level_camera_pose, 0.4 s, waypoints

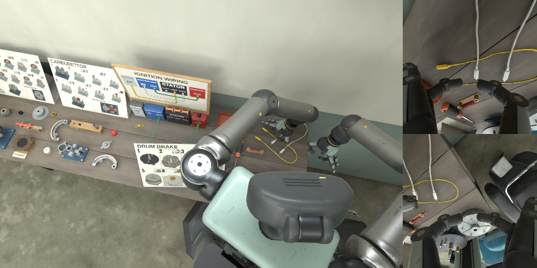R 566 1055 317, -7 99 -14, 74 -4 -67, 23, tips 0 -22 129, 23 101 131, 0 19 131, -23 102 130. L 419 1156 462, -17 99 -2, 54 7 -84, 23, tips 0 21 129, 23 -98 133, 0 -20 131, -23 -103 129. Base. Camera 1208, 0 93 38, 100 0 0
R641764329493599486574496433023t500500500i500500500m500500500r500500500 L605789366483599498554507416023t500500500i500500500m500500500r500500500 B500500500

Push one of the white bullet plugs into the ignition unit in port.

Ri500503497 L606797364483599498554507416024i500496496r500499500
